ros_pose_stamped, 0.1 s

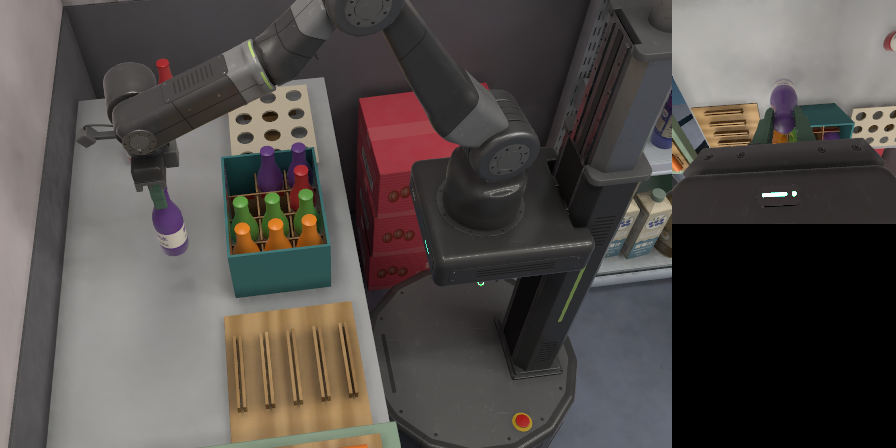R 639 14 242, 0 1 -100, 1 -100 -1, 27. Base. Camera 453 873 1238, -8 -60 -79, -99 14 0
pose: {position: {x: 0.6393, y: 0.0143, z: 0.2416}, orientation: {x: -1.000, y: -0.005, z: -0.001, w: 0.003}}
gripper: {position: 0.0272}
base: {forward: 0.0000, left: 0.0000, turn_left: 0.000}

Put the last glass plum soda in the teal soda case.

pose: {position: {x: 0.6093, y: -0.0207, z: 0.2650}, orientation: {x: -1.000, y: -0.005, z: 0.000, w: 0.002}}
gripper: {position: 0.0001}
base: {forward: -0.0002, left: -0.0001, turn_left: 0.000}
